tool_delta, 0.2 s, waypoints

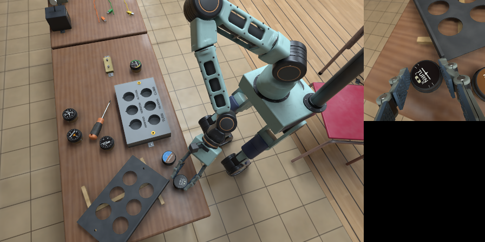R 49 818 179, -47 71 -53, -74 0 67, 52. Base. Camera 874, 5 89 46, 100 -6 0

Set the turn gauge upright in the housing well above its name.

R517501482502500498491
